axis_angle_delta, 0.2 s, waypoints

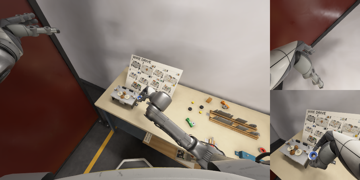R 541 -60 188, 18 53 -83, 93 -35 -3, 21, tips 14 20 134, 17 67 135, 7 49 68, -11 47 60. L 552 291 635, 83 -55 -10, -56 -82 -7, 104, tips 9 10 133, 25 -112 135, 6 -113 135, -11 -113 131. Base. Camera 129 -2 781, 62 -3 -78, -5 -100 0

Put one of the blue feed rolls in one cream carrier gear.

right position: 2.7 4.6 -1.2; rotation: -0.09 -0.01 1.00 0.9; gripper: 0.6; thumb: 0.1 1.7 -0.4; index: 0.3 -1.6 -0.6; middle: 0.0 0.0 0.0; ring: 0.0 -0.1 0.0
left position: 0.0 0.0 0.0; rotation: 0.67 -0.02 -0.74 0.1
base: 0.0 0.0 0.0
